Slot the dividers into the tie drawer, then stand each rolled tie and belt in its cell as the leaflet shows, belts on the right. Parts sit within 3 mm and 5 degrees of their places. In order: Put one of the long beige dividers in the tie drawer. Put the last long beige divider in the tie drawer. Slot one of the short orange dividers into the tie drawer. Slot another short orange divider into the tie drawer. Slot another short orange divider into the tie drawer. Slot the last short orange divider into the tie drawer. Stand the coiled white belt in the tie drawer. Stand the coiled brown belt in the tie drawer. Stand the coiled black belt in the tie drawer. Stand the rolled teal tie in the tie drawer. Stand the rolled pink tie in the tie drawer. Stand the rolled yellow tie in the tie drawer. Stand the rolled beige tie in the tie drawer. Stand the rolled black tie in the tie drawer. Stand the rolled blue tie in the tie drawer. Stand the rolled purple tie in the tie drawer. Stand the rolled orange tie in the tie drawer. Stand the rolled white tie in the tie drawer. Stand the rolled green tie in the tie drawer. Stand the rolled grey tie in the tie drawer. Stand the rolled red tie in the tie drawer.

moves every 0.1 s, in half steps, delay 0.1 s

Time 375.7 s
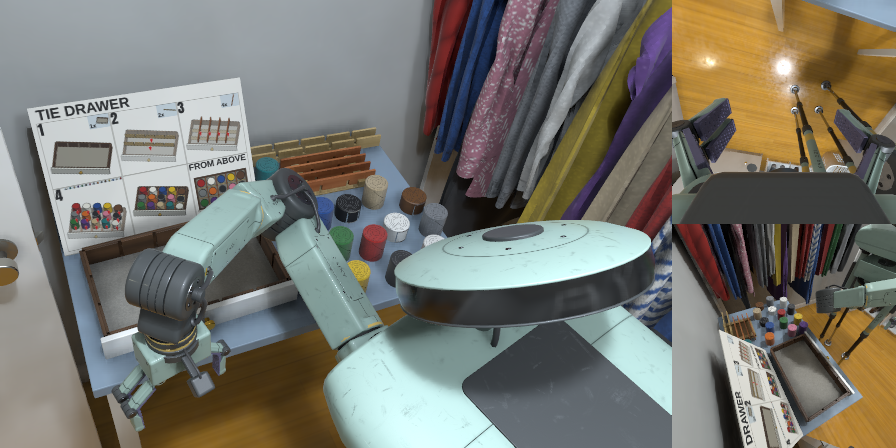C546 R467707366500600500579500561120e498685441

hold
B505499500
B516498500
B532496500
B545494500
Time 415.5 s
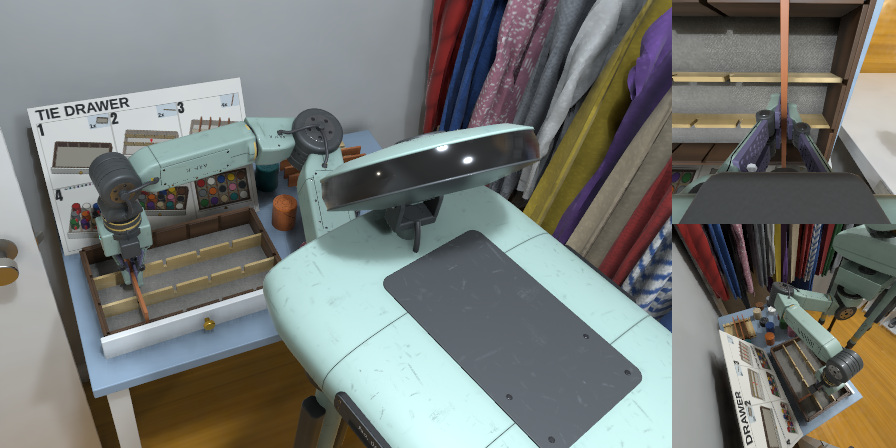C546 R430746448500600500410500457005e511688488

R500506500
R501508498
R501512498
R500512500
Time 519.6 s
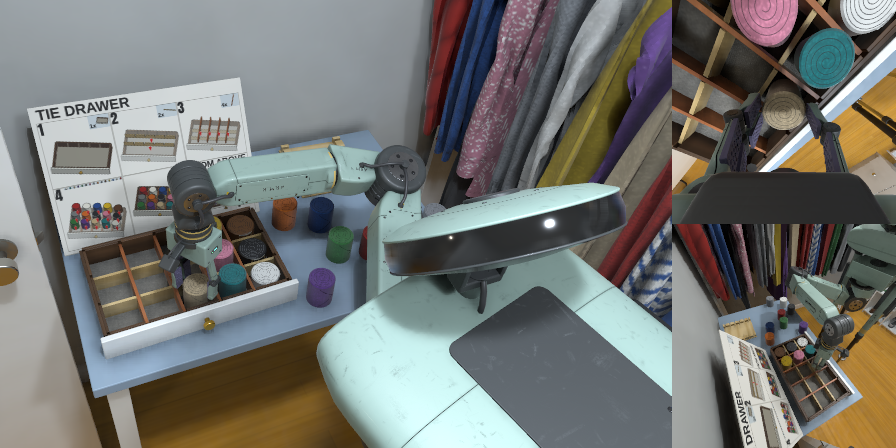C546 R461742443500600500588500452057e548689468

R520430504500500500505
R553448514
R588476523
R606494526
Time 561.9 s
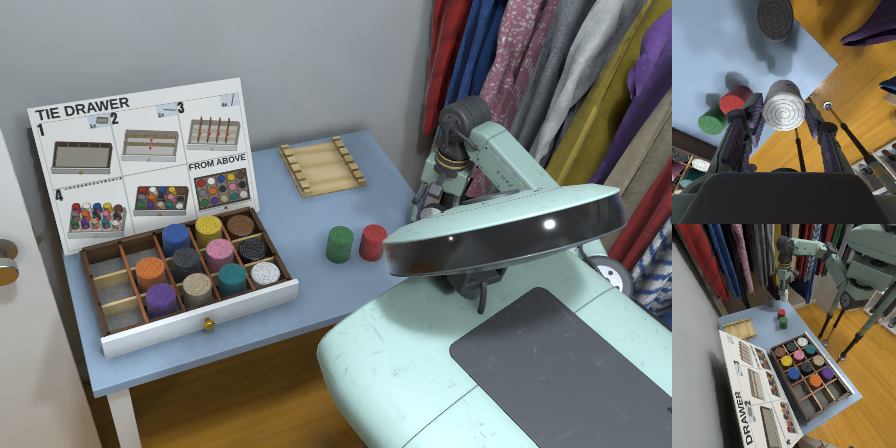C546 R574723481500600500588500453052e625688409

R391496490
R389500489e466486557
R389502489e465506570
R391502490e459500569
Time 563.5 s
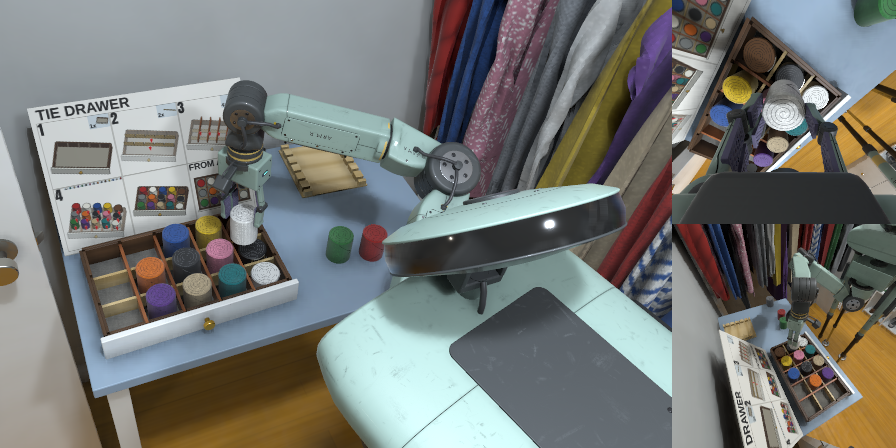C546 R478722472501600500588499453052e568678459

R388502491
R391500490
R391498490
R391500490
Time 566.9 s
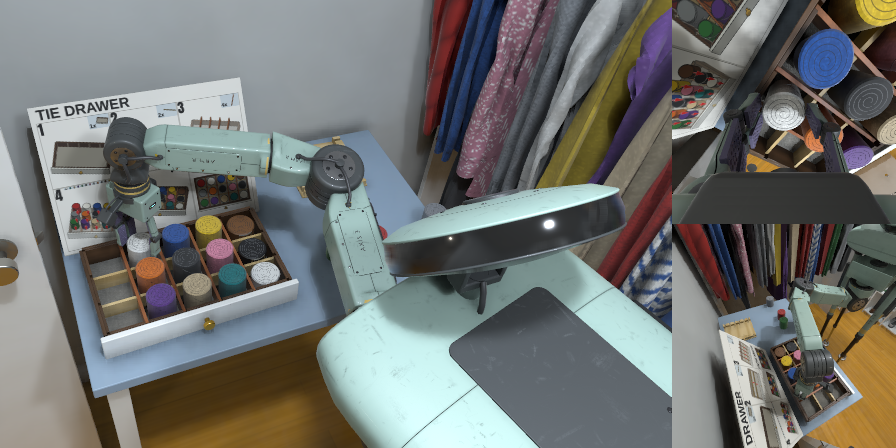C546 R431742467500600500588500452057e521689465

R516428503500500500505
R551444509
R588474514
R608494518
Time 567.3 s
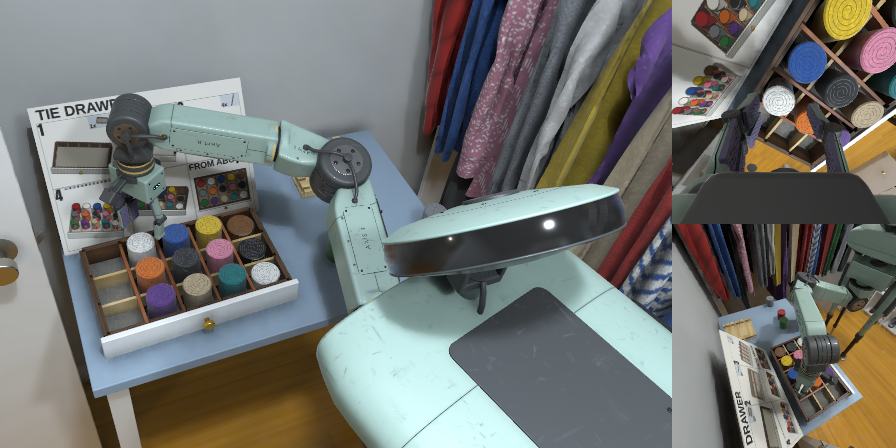C546 R436730468500600500588500452062e525684464

R606500517
R608502516
R607502516
R606502517
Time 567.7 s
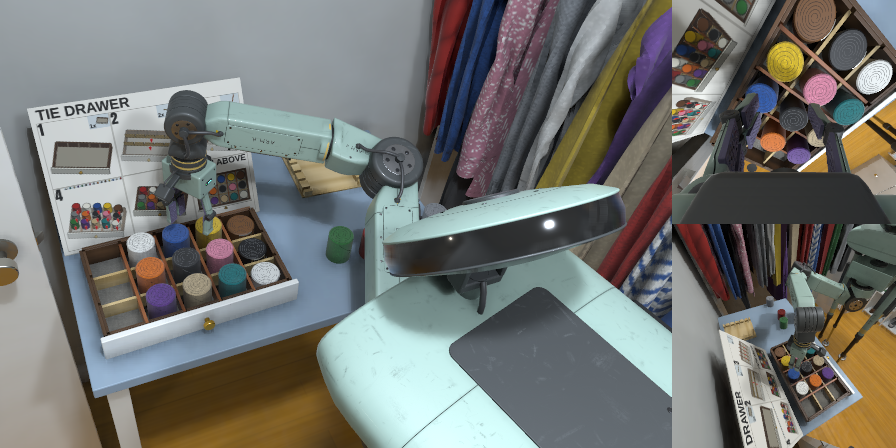C546 R459729472499600501588501452062e548683466

R606500517
R608500516
R607502516
R606502517
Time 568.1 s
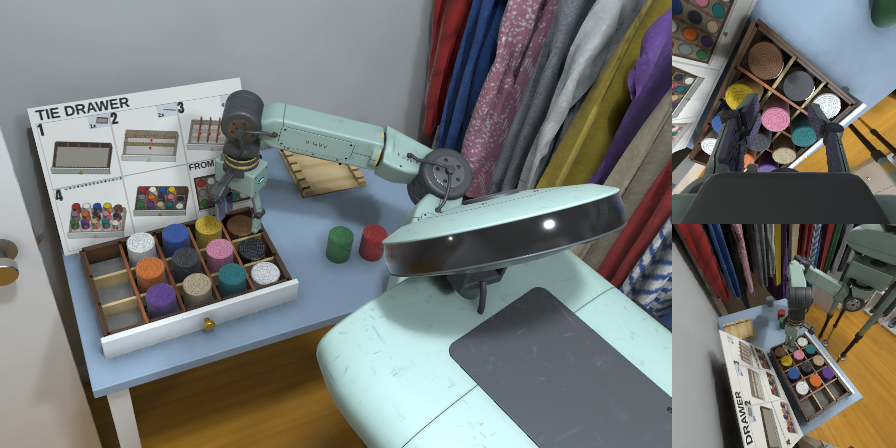C546 R482729475499600501588501452062e570685462

R608500518e589508460
R608500516e586512457
R608502516
R608504518
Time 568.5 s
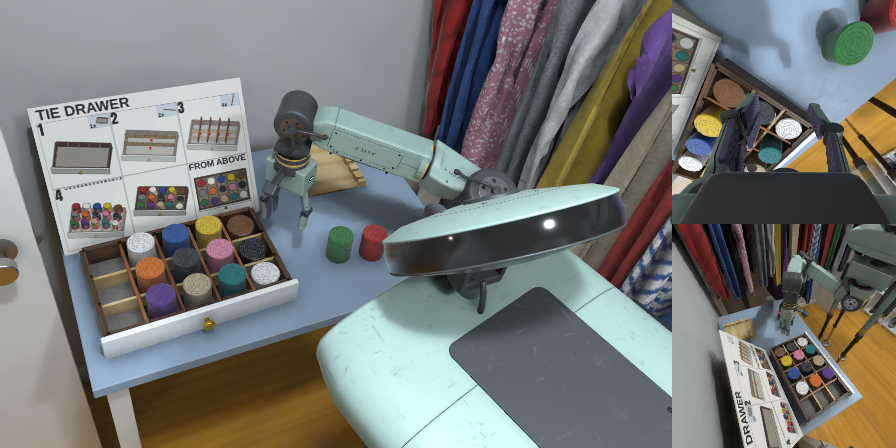C546 R504729479499600500588501452062e590688454

R599502517e568502444
R586506513e556484441
R564512508e538492458
R541526507
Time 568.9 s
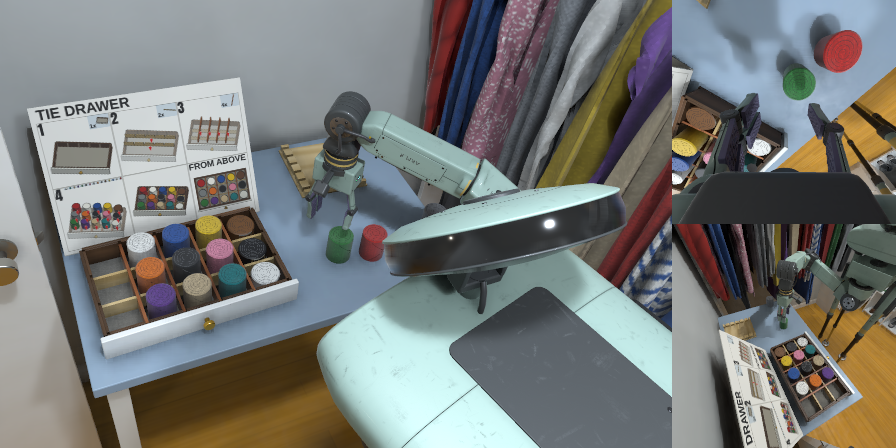C546 R526730482499600500588501452062e605689442

R522538505
R506538502
R500532500
R500518500
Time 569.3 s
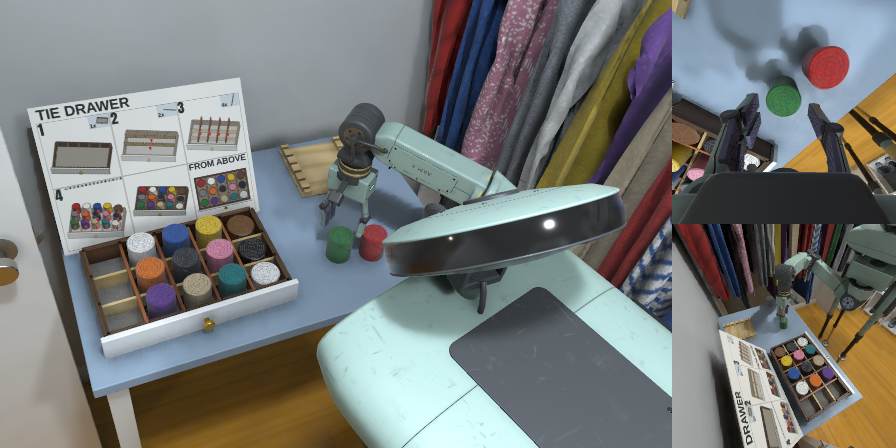C546 R532736483500600500588500452062e609693439

hold
hold
hold
hold
R500512500500498500500
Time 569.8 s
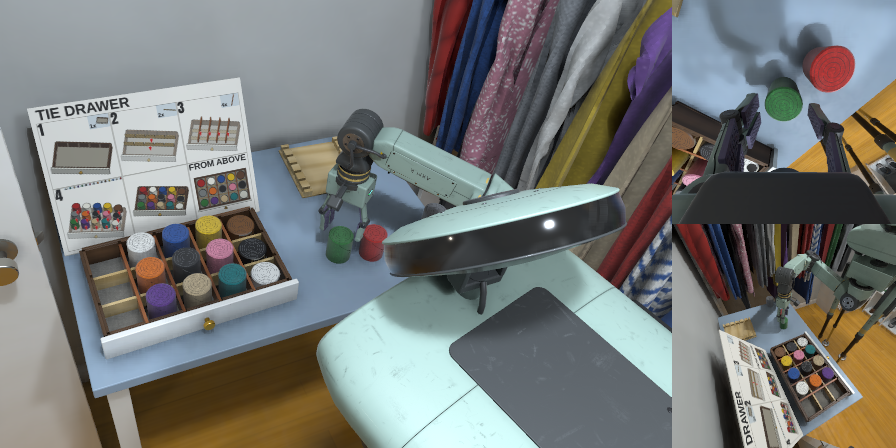C546 R532739483500600500588500452062e609694440

R500522500
R498526499
R498524499
R500516500
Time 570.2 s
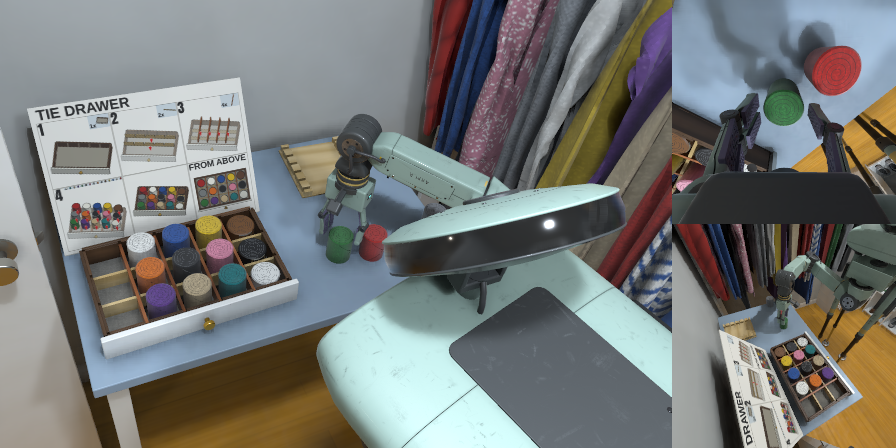C546 R532742483500600500588500453062e610696440

hold
hold
R500500500500500500482
hold
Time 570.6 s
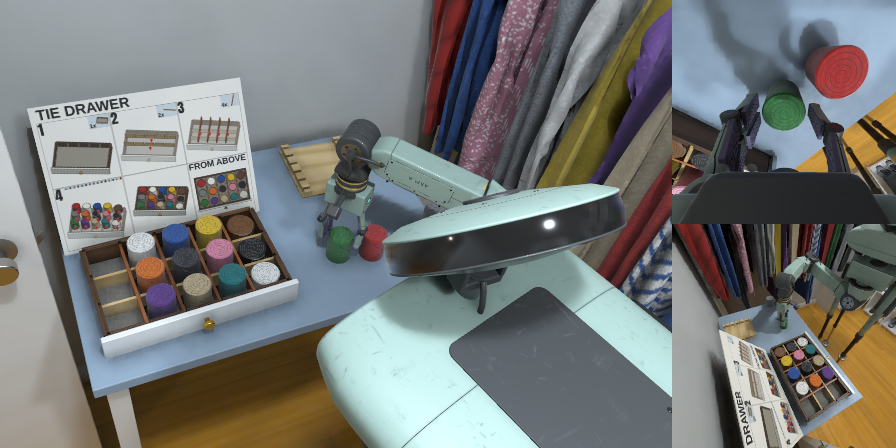C546 R532745483500600500588500453062e610697440

hold
hold
hold
hold
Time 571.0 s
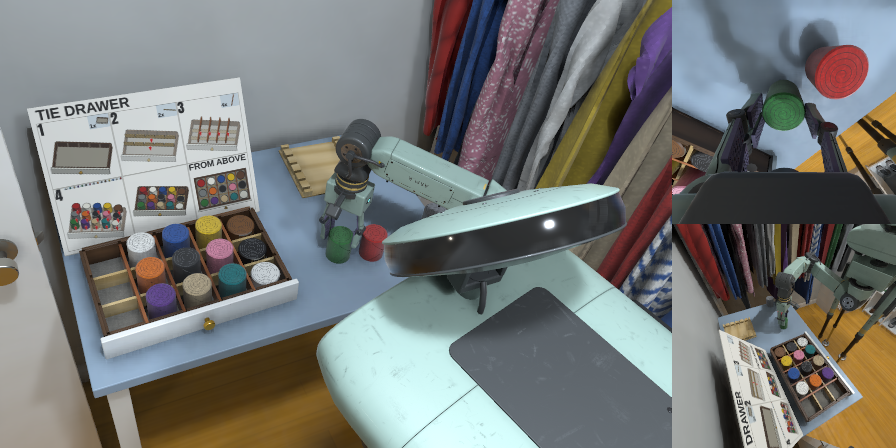C546 R532745483500600500588500453052e610697440

hold
hold
R500486500
R500466500
R500438500
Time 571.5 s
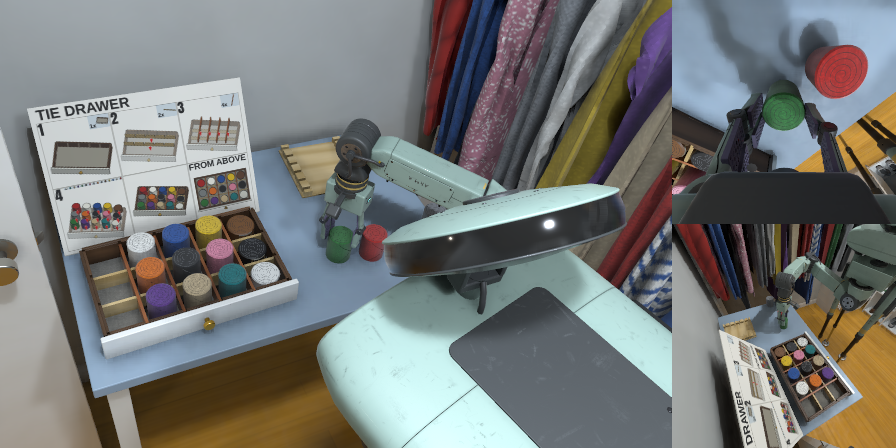C546 R532744483500600500588500453052e610696440

R494416498
R473414486
R449428471
R424458459
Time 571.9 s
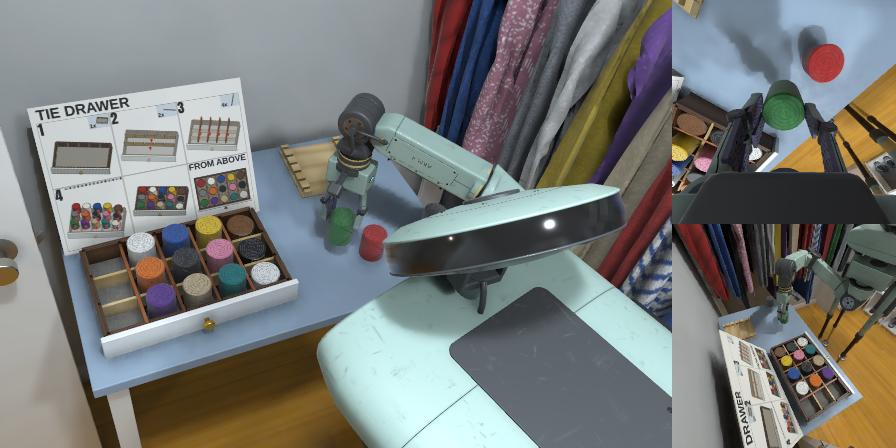C546 R529728482500600500588500453052e607688440

R409482450e449460528
R403496447e441464531
R403500447e436468531
R401502446e431490544
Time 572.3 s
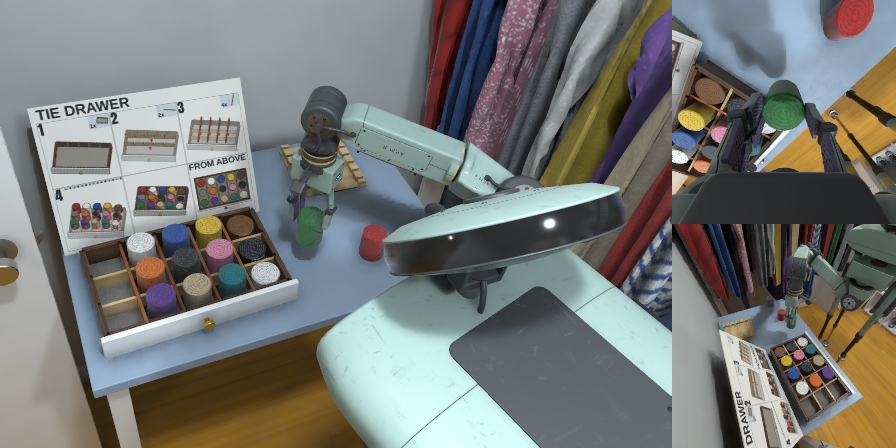C546 R511722472501600500588499453052e595679446

R403502447e426506551
R402500449e417502547
R401500446e408510547
R401500446e403504539
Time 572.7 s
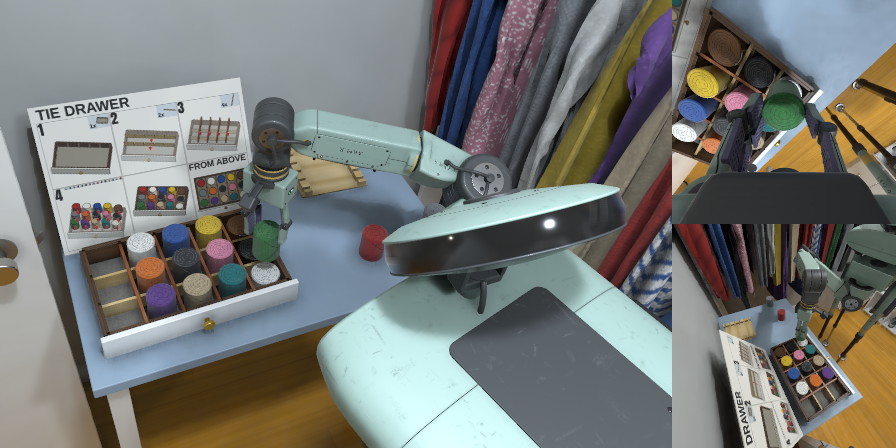C546 R490722461501600500588499453052e579678456

R401500446e401496527
R405500448e397508527
R402500445e393508521
R403500447e395494505
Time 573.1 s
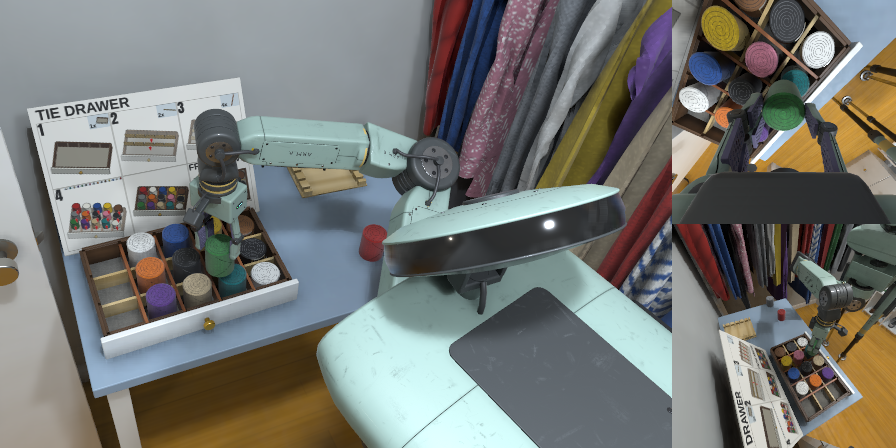C546 R467722448501600500588499453052e550679464

R401500446e395490496
R403500447e390512498
R404502450e392518493
R411506453e403508482
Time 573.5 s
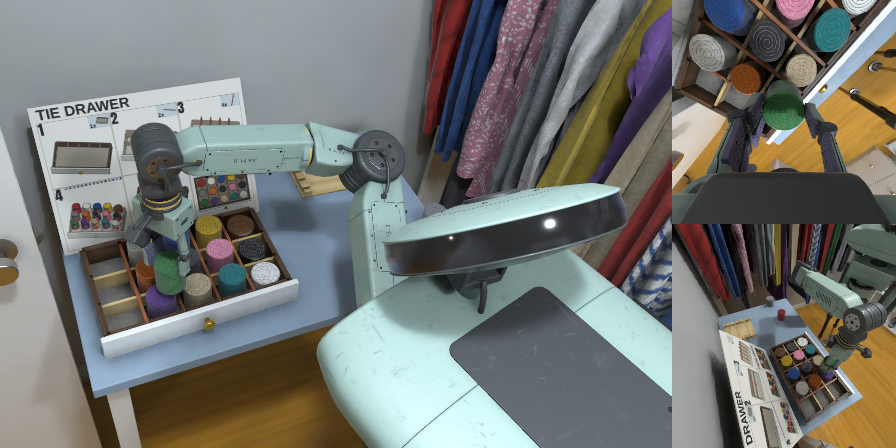C546 R445722436501600500588499453052e526680463

R422508458
R447514471
R471520485
R488514497
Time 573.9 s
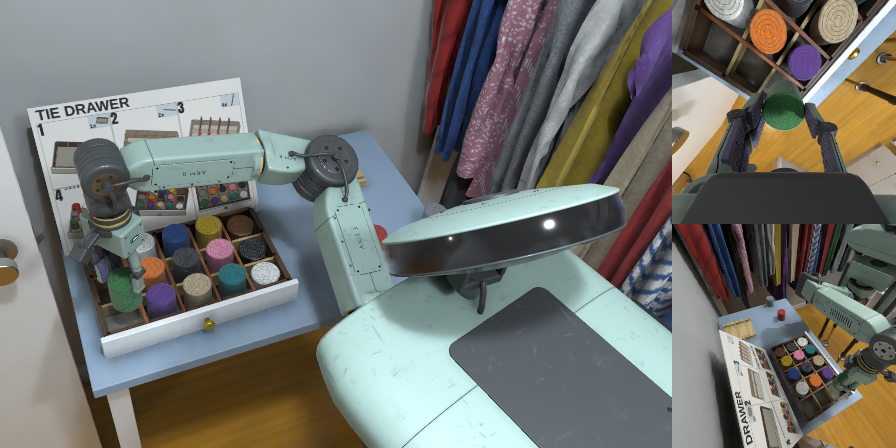C546 R432724428501600500588499453052e515680459

hold
hold
hold
R500510500
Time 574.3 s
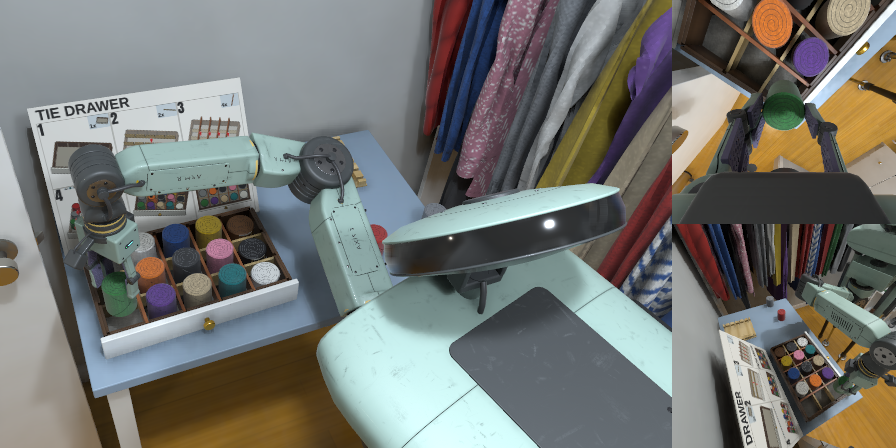C546 R430726428500600500588500453052e513681459

R502522501
R501542503
R499556502
R500560500
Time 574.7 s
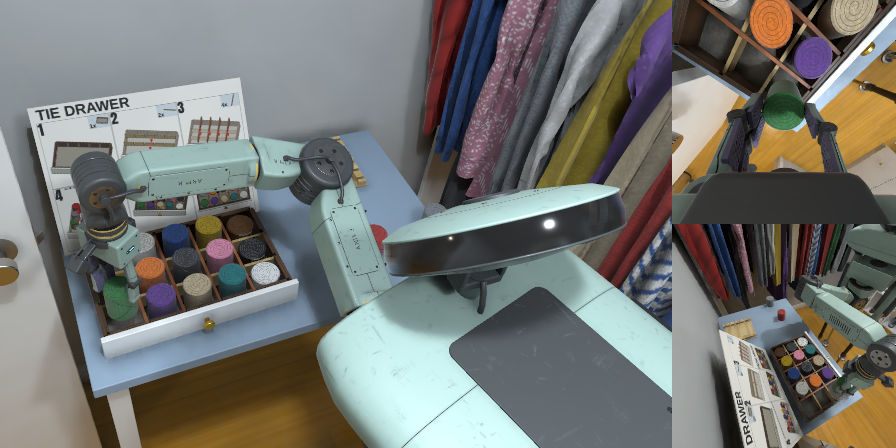C546 R430732428500600500588500453052e514684461

R500552500
R502536501
R502520501
R500510500
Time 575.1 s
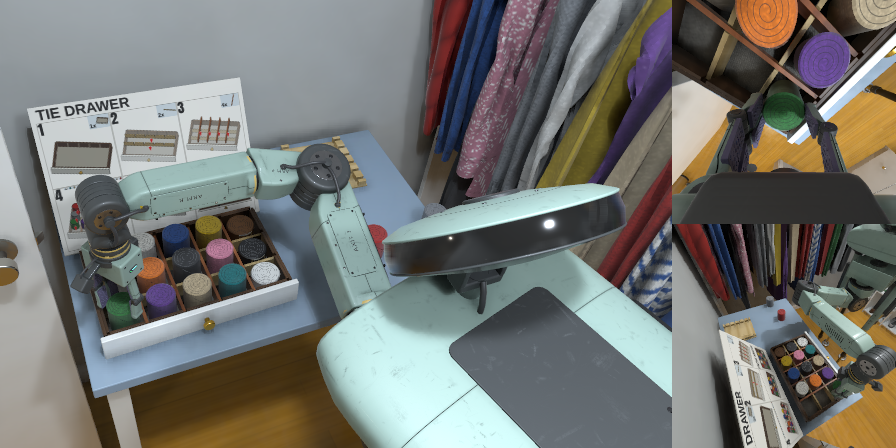C546 R430742428500600500588500453052e514688462

hold
hold
R500502500500500500514
R500502500500500500505
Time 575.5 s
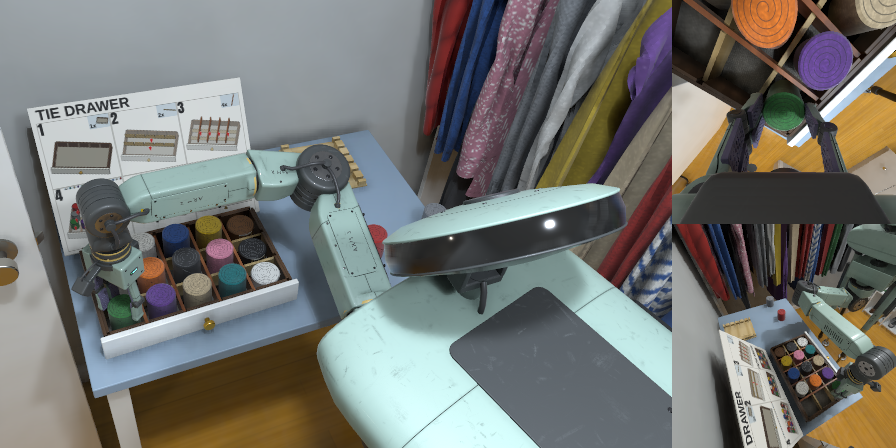C546 R430743428500600500588500453052e514688462

hold
hold
hold
hold
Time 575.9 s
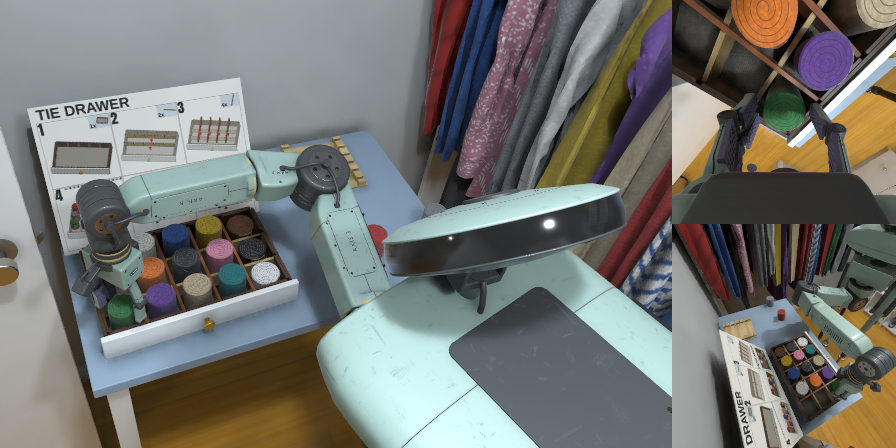C546 R430743428500600500588500453066e514688462

hold
hold
hold
hold
R500486500
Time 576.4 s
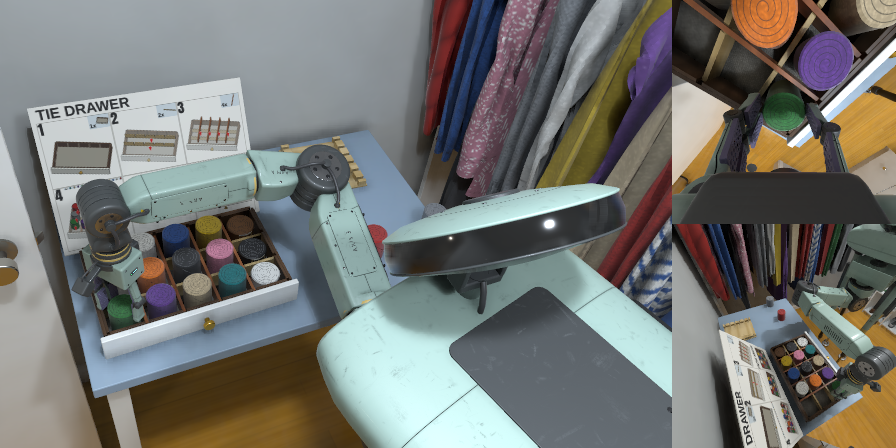C546 R430743428500600500588500453057e514688462

R500468500
R506442502
R518430508500500500505
R550448526
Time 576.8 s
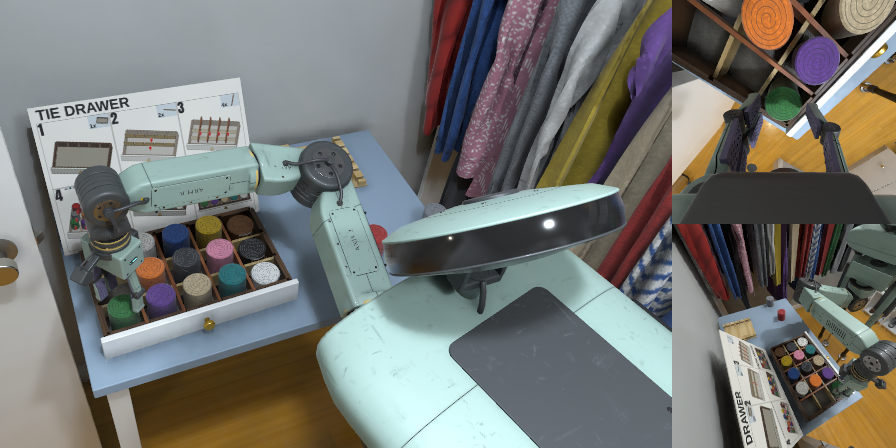C546 R431734429500600500588500453057e514685461

R580476541
R596494550
R599500549
R597502548
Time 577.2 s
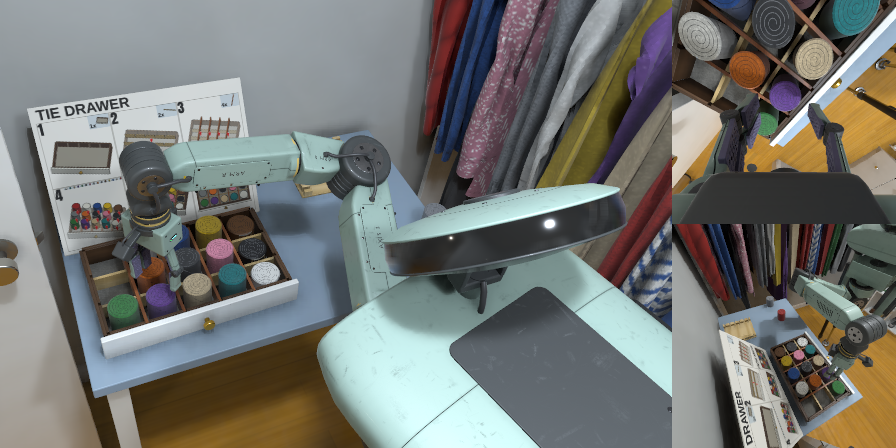C546 R448729437499600500588501453062e530683465

R600502550
R599500549
R599500549
R598500551
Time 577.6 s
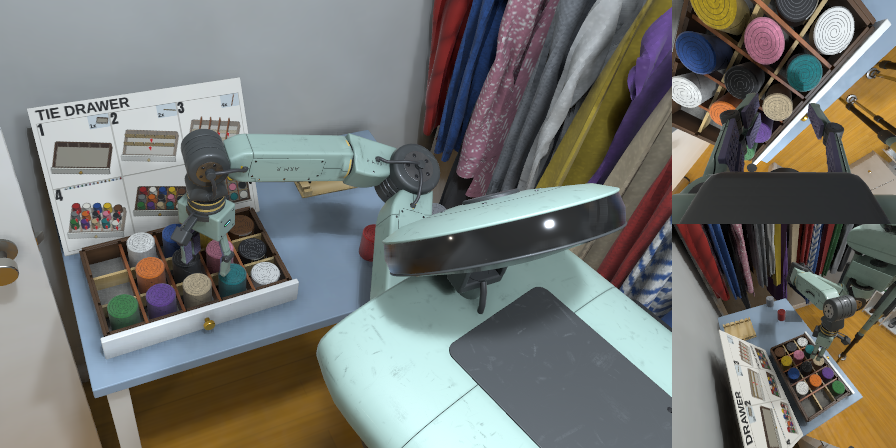C546 R469729448499600500588501453062e553686467

R598502551
R599502549e605498465
R599502549e604492456
R597500548e596490450
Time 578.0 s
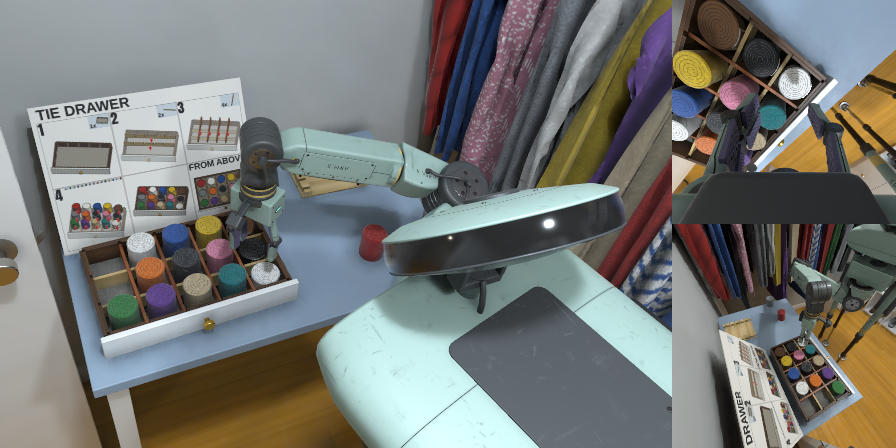C546 R490729459500600500588500453062e576690462

R598500551e589492445
R598500551e581502448
R597500548e571500446
R595500548e565492441
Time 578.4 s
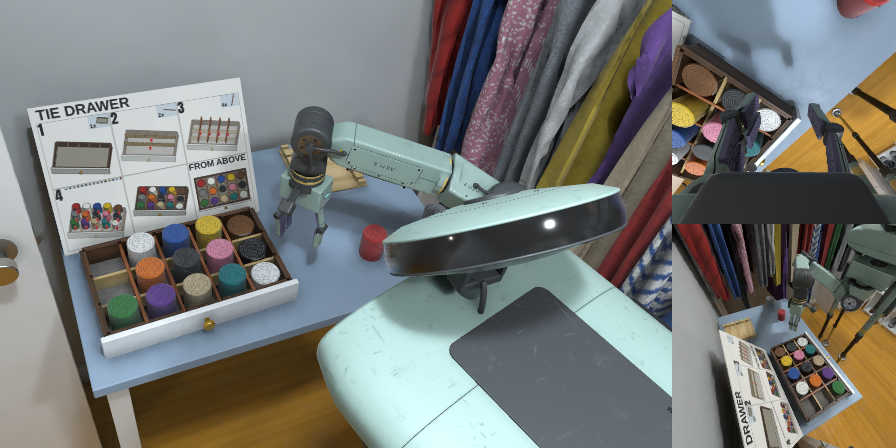C546 R511729469499600500588500453062e595690451

R599500549501502498500e559502445
R597500548e549498447
R596500550e544488445
R594498549e538498453
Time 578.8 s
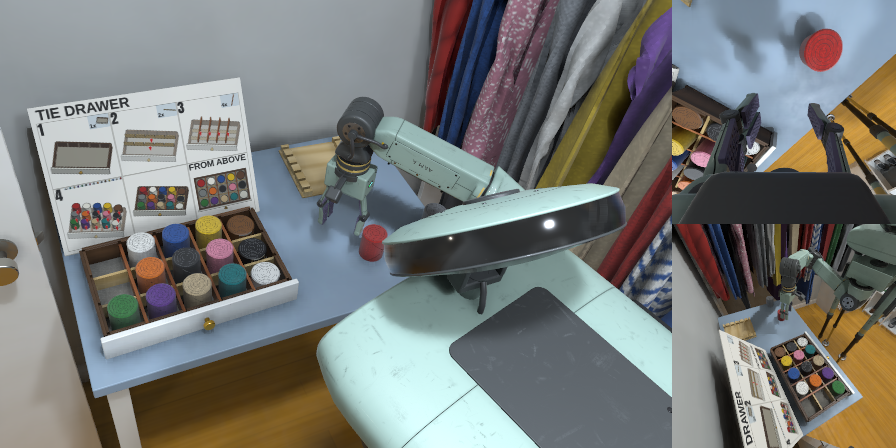C546 R532729480500600500588500452062e608689439

R596500550e530512465
R598502551e527512468
R599500549e520488463
R597500548e514482467
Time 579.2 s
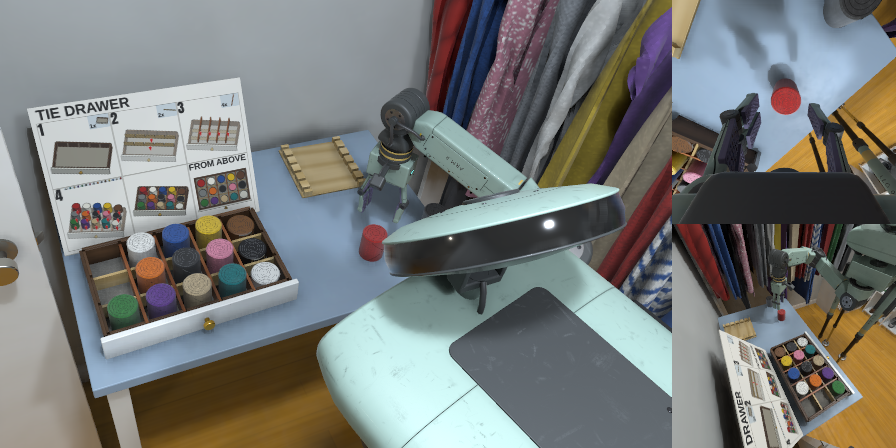C546 R553729491500600500588500452062e615691430

R597500548
R594500549
R592502549
R578506540
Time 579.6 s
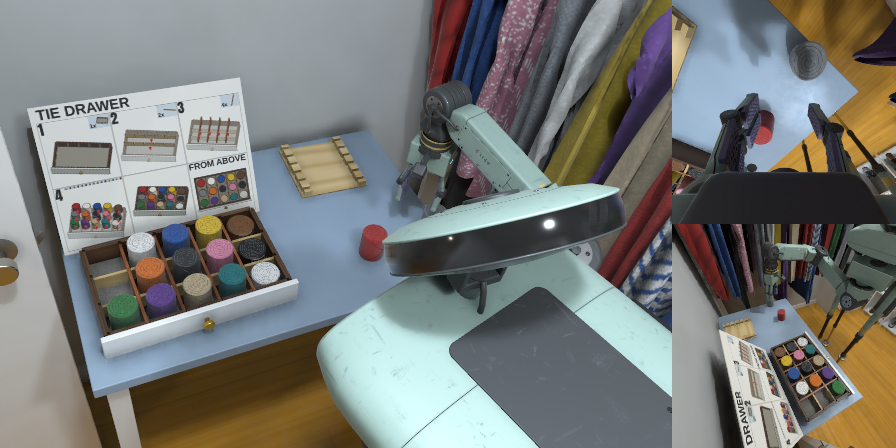C546 R574729501500600500588500452062e618690425

R559512530
R535524520
R517538512
R505540504
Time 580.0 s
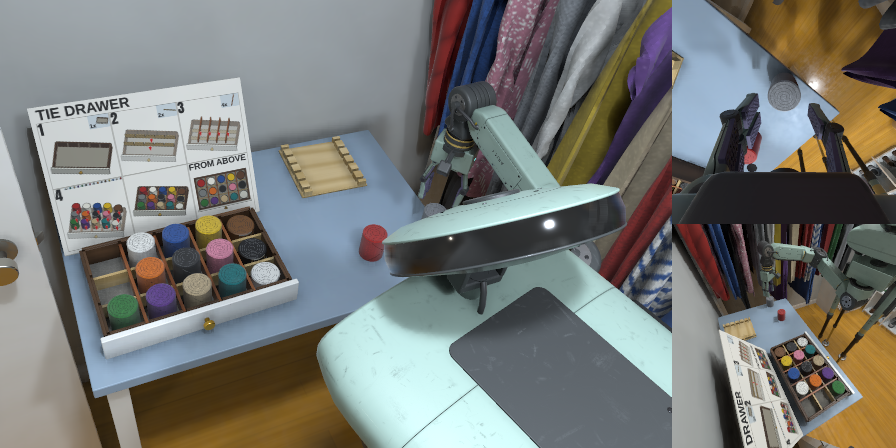C546 R586733507500600500588500452062e619693426

R500534500
R500518500
R500506500
hold
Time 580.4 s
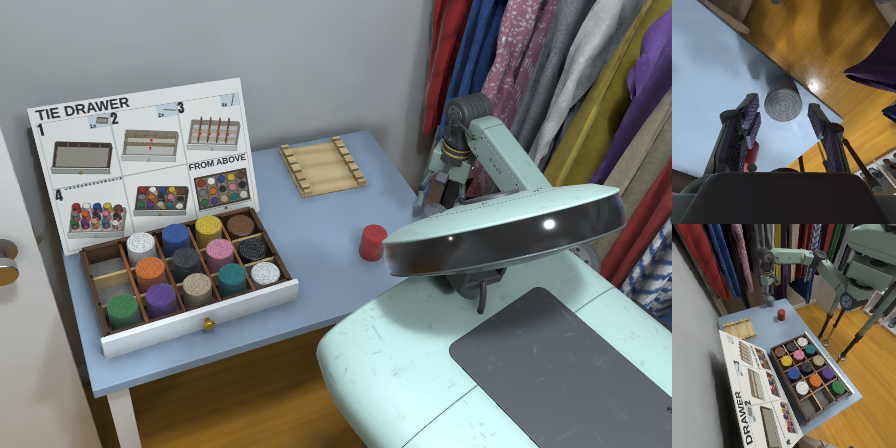C546 R586739507500600500588500452062e620696425

hold
hold
R498510499
R498522499
R498528499
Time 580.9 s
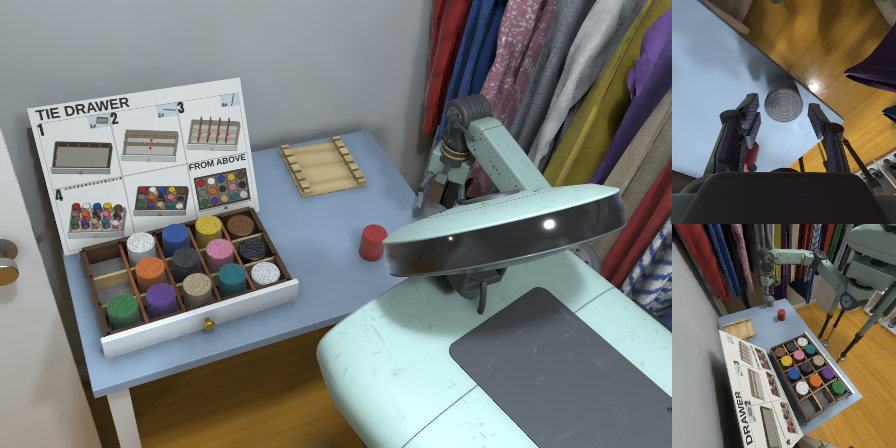C546 R586740507500600500588500452062e620697425

R498524499
R500514500
hold
hold
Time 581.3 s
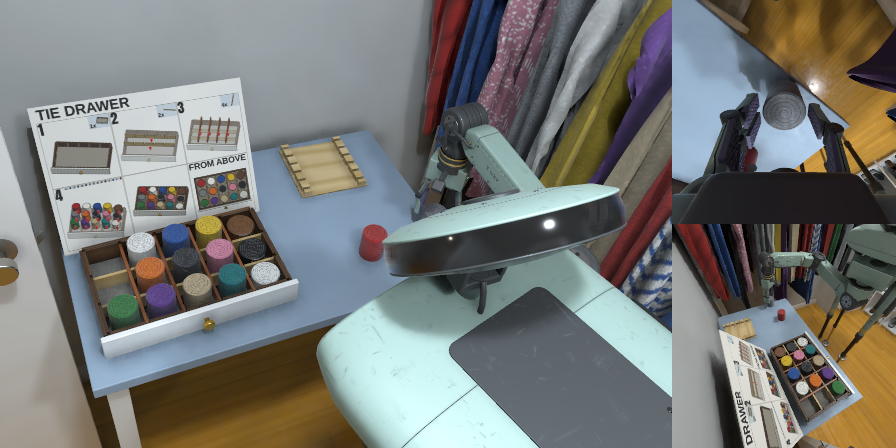C546 R586744507500600500588500452062e621699425

R500500500500500500482
hold
hold
hold
hold
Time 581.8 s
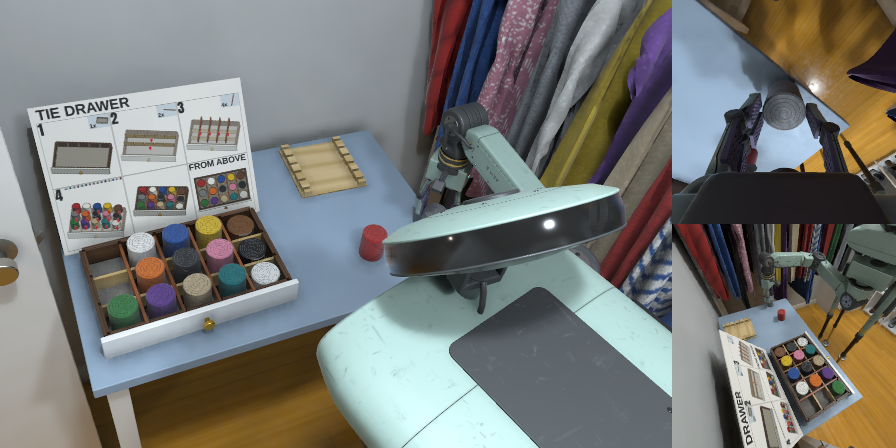C546 R586744507500600500588500452053e621699425

hold
hold
hold
R500486500
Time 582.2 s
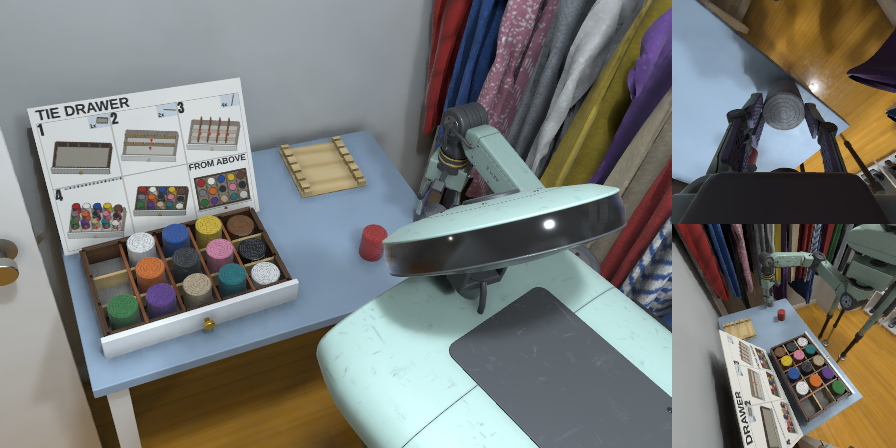C546 R586744507500600500588500452052e621699425

R500466500
R500438500
R494416498
R472414490
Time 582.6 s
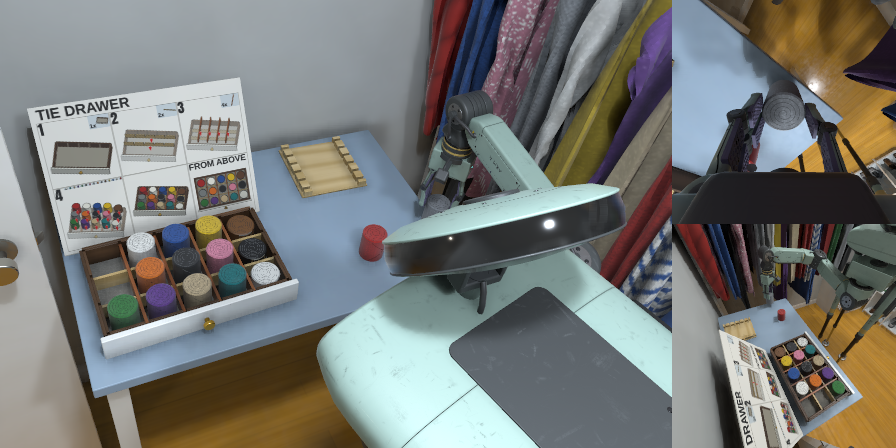C546 R586735507500600500588500452052e620695425

R445428481
R419458470
R405484463
R396496459
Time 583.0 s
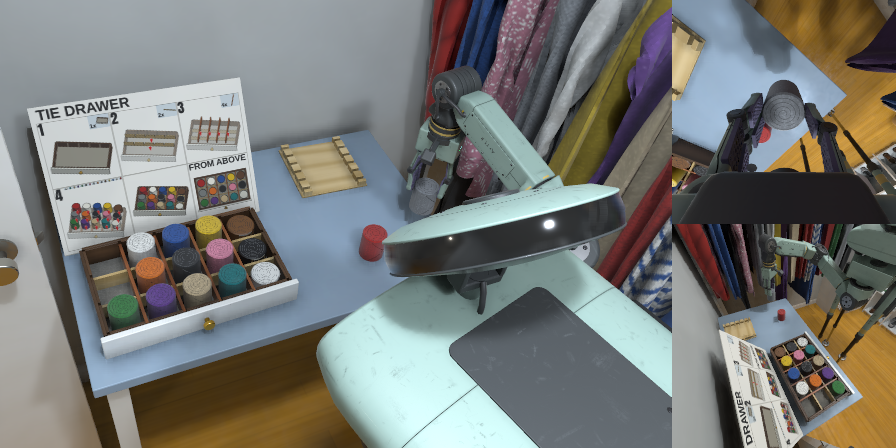C546 R572722502501600500588500452052e616687427

R397500460e483482514
R396500459e477478518
R397500460e474480524
R396500459e470482529
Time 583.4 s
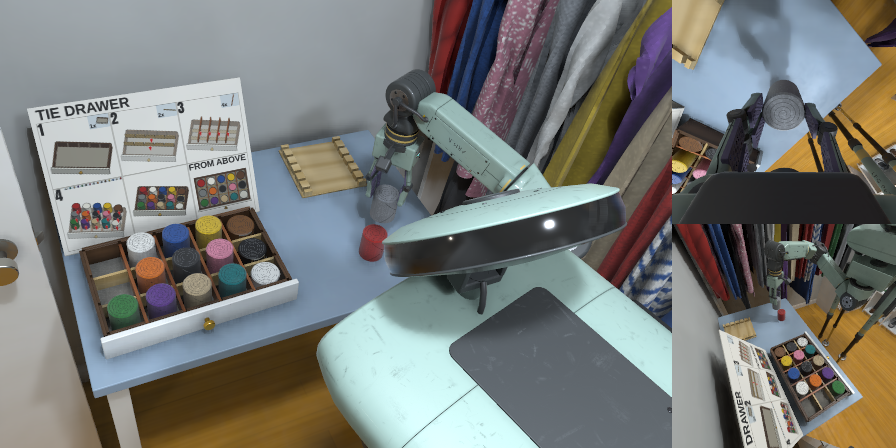C546 R550722493501600500588499452052e612683430

R397500462e467500542
R395500461e460512552
R397500462
R396500459
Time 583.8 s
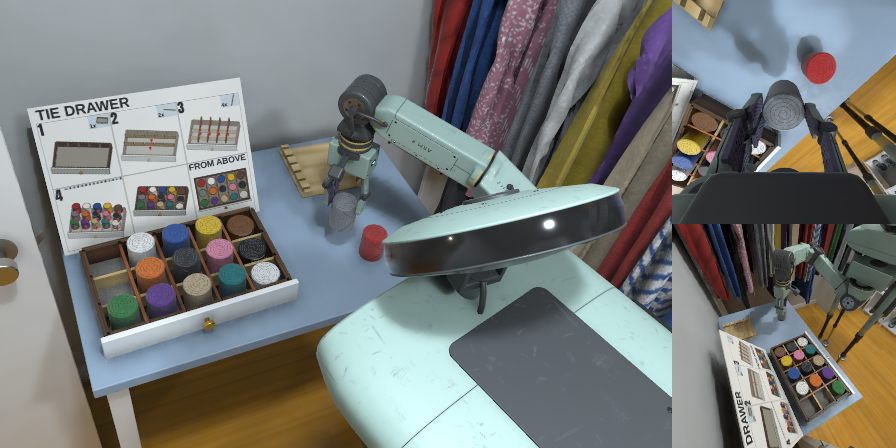C546 R525722483501600500588499452052e602681441

R397500460
R397500460
R397500462e431504553
R399498461e427510553
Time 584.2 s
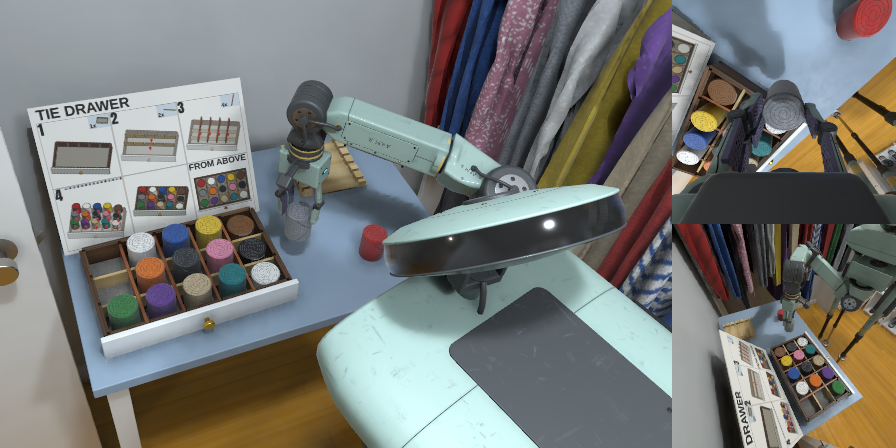C546 R505722476501600500588499452052e591678448

R399500461e422494540
R396500459e413498539
R395500461e408512541
R395500461
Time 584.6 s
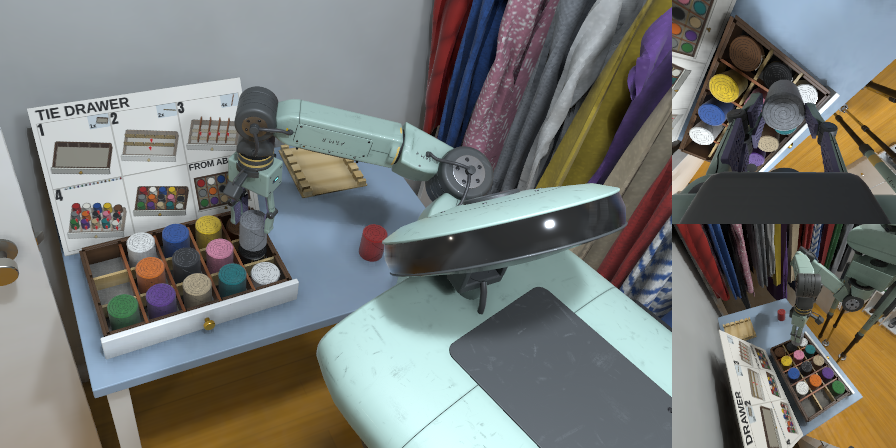C546 R483722467501600500588499452052e574678458

R399500461
R397498460
R396500459e394516518
R395500461e394522513
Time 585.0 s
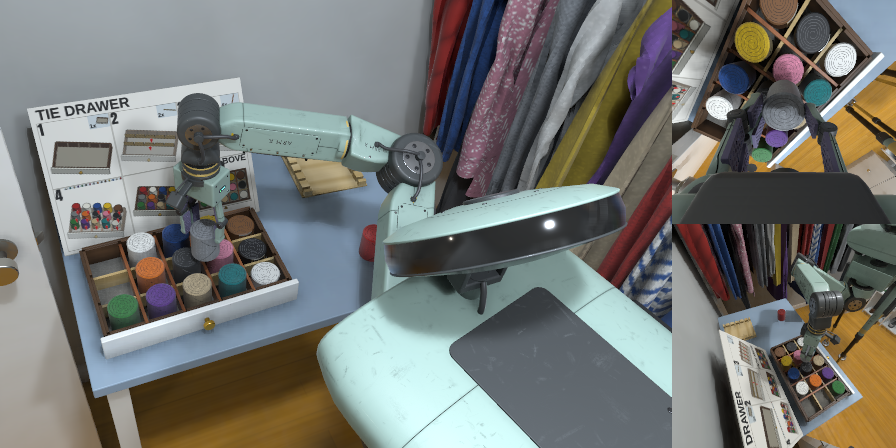C546 R461722459501600500588499452052e552677463

R398500463
R397500460
R397502460
R407506464
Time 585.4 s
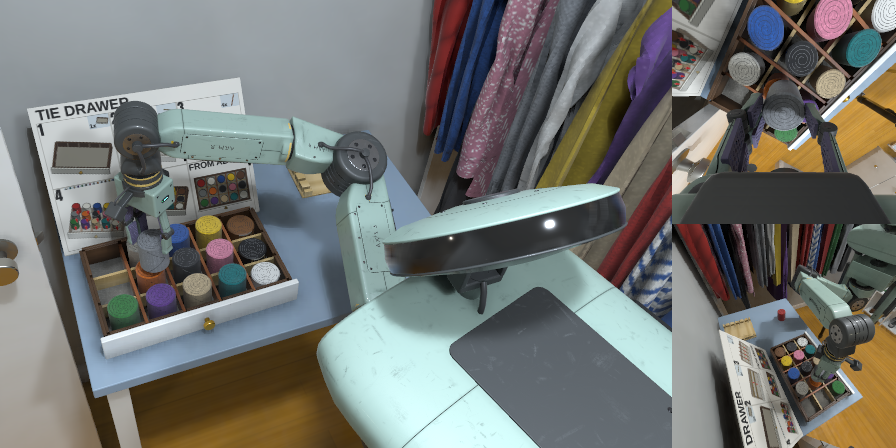C546 R438722450501600500588499452052e528679463

R419508470
R443514480
R469518491
R488512497
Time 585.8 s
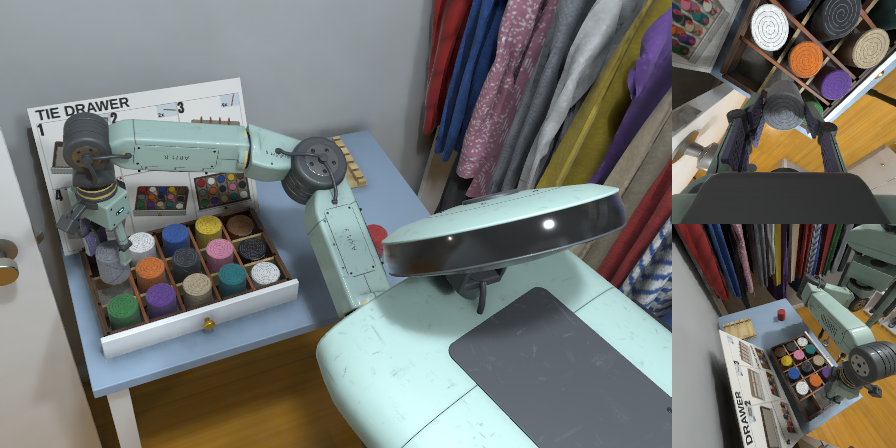C546 R423724444501600500588499452052e511680458

hold
hold
R501500503
hold
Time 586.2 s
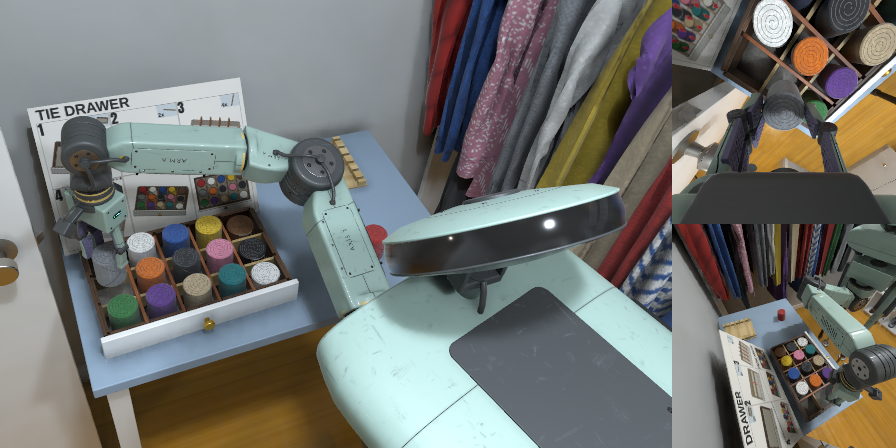C546 R422726444500600500588500452052e510681458

hold
R502510501
R502524501
R502542501
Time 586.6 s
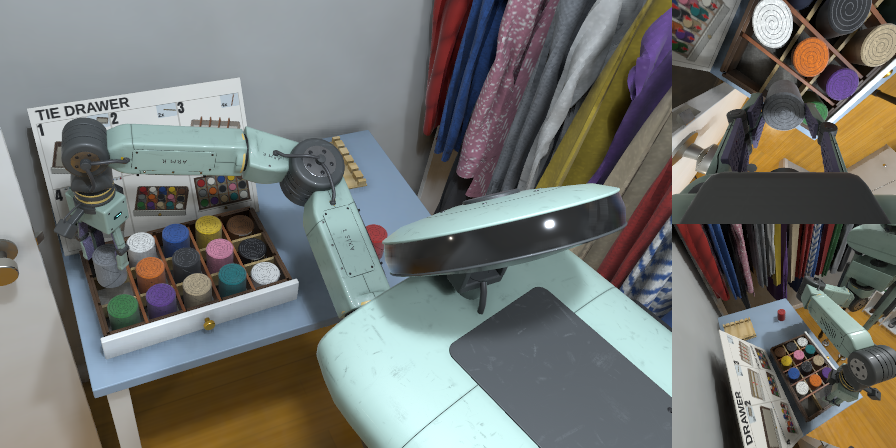C546 R423727444500600500588500452052e510681458

R500556500
R500560500
R500554500
R501536498499500502500
